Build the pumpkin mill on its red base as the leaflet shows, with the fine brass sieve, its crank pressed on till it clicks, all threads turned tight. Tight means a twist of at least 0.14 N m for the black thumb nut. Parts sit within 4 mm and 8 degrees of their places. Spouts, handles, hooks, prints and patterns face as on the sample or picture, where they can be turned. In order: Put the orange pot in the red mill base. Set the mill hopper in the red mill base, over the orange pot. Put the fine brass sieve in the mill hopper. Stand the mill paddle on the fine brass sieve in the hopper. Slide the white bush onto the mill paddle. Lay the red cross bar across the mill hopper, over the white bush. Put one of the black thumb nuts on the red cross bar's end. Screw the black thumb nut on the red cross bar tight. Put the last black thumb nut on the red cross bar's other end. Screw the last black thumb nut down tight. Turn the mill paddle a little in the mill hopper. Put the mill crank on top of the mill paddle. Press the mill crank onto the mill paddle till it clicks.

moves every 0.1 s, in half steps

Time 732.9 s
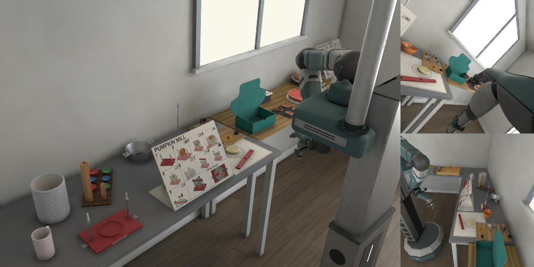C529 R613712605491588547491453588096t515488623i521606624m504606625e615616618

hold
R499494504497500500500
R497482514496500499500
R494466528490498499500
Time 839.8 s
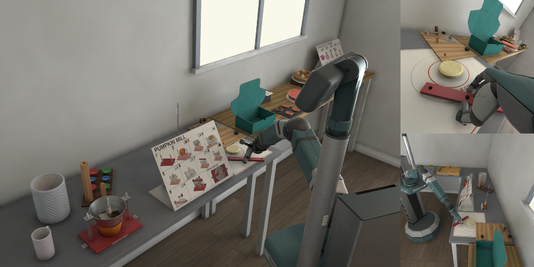C529 R565760650462592509528503596013t516525606i518564608m506543568e594660547

Rm500500503
Rt501501500i500499500
Rt501503500i501497499m500500502
Rt501510497i501491495m500500501
Rt502517493i503484491m500500498
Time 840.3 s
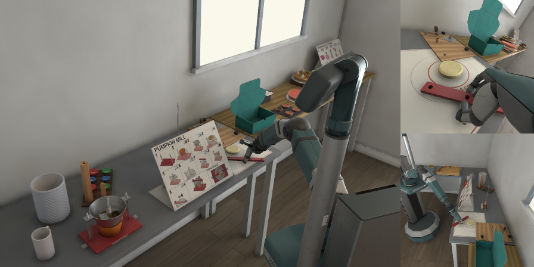C529 R565760650462592508528503596012t517526607i518563608m506544571e594660547

Rt502522489i504479486m500500497
R500502500m500500497
R500504500t501523488i505478486m500500497
R500506500m500500497
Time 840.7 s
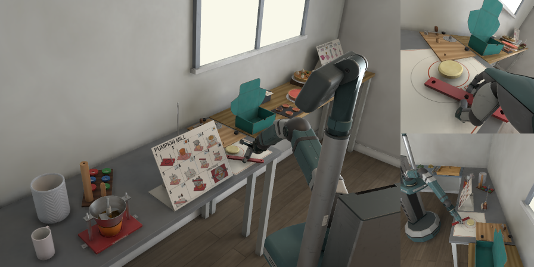C529 R565760650462592509528503596010t519528607i519563608m506544568e594660547

Rm500500497
Rm500500497
hold
R500506500
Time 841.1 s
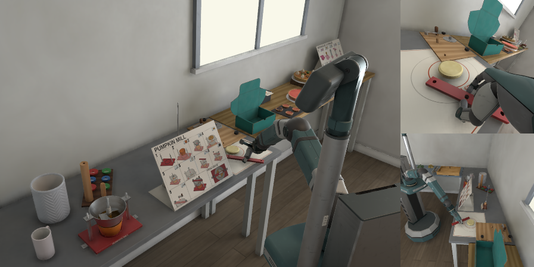C529 R565760651462592509528502596010t519528607i518563608m506544564e594660547

R501496502i505477486m500501499
R503484500
R503476500
R502476499
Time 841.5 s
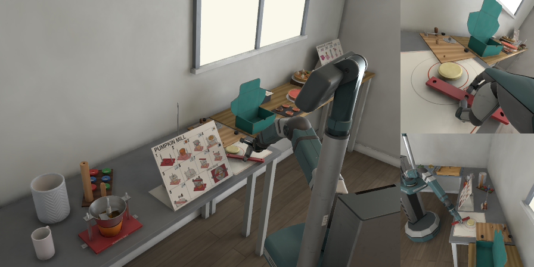C529 R565757650462592508528503596010t519528608i518562609m506544563e594658547

R500484500t500523486
hold
hold
hold
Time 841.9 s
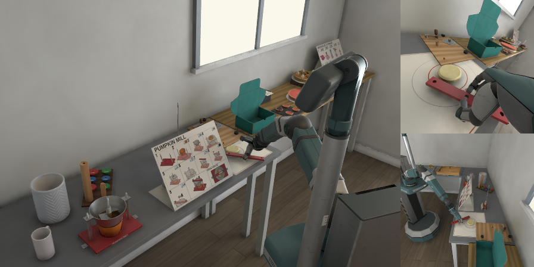C529 R565755651462592508528503596010t519528608i518563609m506545563e594657546

R500484500
R500462500
R500434500
R500414500
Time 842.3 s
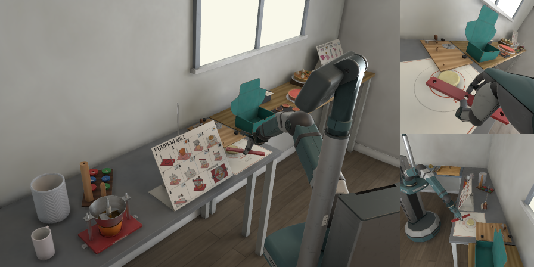C529 R565745651462592509528503596010t519528608i518563609m506545563e594653544

R500398500
R500392500
R500390500
R500392500t499523485
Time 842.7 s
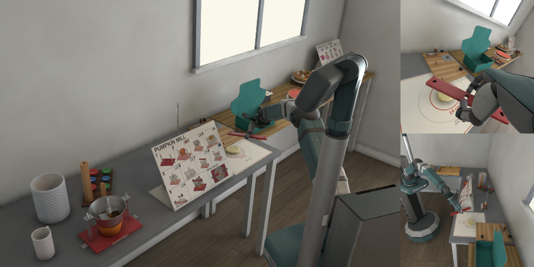C529 R565722651462592509528503596010t519528608i518563609m506545563e596641538

R499392498
R497392497
R491394487500498500500
R483398475500496500500
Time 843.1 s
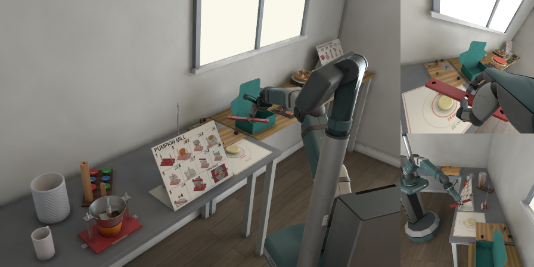C529 R564699649462592508528502596010t518529608i517563609m506545563e596633532

R468414454500494500500
R455434436500490500500
R448460421500488500500
R443480412498488501500
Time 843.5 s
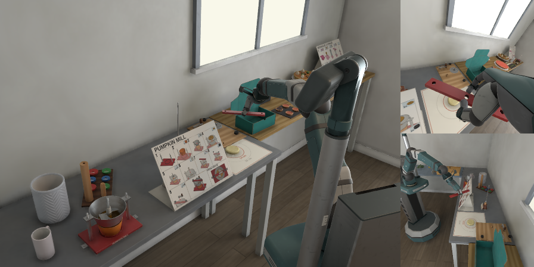C529 R554687634462592506521502598010t518529608i517563609m506545563e596622520

R439492410498488501500t499522486i505476483
R437498409498486501500
R437500409500484500500
R437500409500484500500
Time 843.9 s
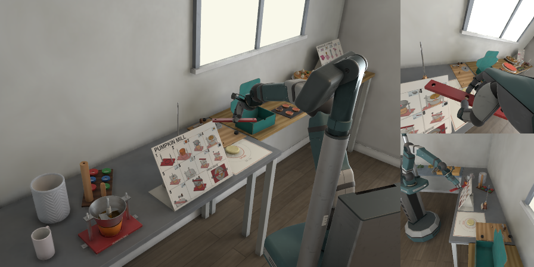C529 R542686615461592502510502599010t516529608i519563610m506545563e594614507

R437498409497484500500
R437496409497484500500
R436498410498482501500
R433500410498482501500
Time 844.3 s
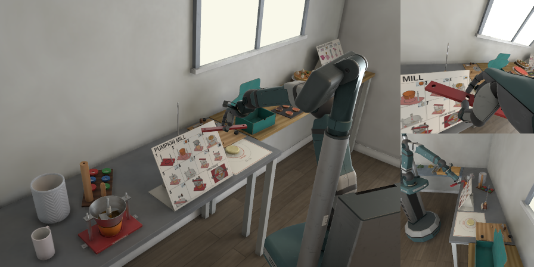C529 R529686595461592497498503600009t515529608i519563610m506545563e594610496

R430502412498480501500
R427504415500480500500
R424508418498480501500
R421510420498480501500
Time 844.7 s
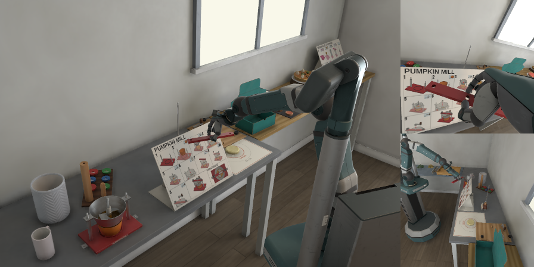C529 R514688577461592491483503599009t515529608i519563610m506545563e593608490

R418512423498478501500
R415514425498478501500
R412516431498480501500
R410516435498480501500
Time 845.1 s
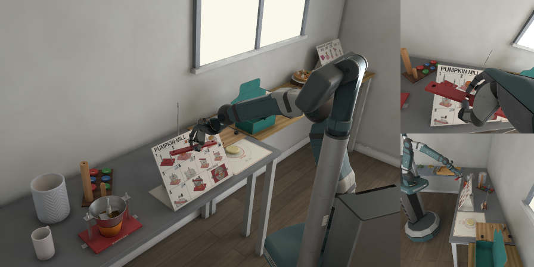C529 R496691562463592485468503595009t515529608i519563610m506545563e589608488

R408518436498480501500
R407520440498482501500
R405522445498482501500t504521486
R403524449501482502500
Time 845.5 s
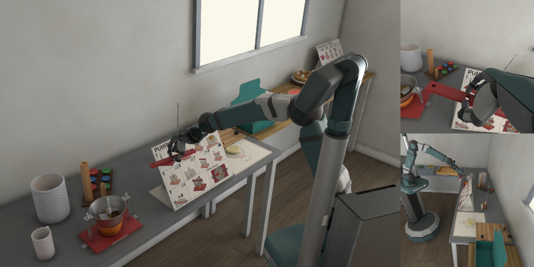C529 R476696549466592479455504589009t515529608i519563610m506545563e579612490

R403524449500484503500
R403524449498486501500
R402524450498486501500
R403526451500486503500
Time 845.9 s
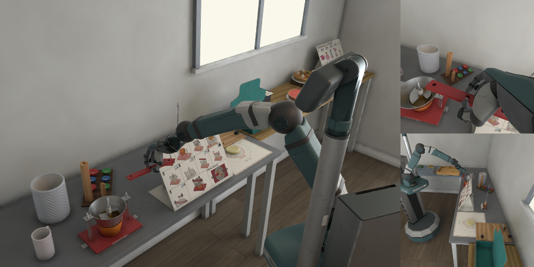C529 R456701539468591475445504584009t516529608i519563610m506545563e566619492

R405526450500486503500
R405524450501486502500
R405524450498486501500
R406526452498488501500
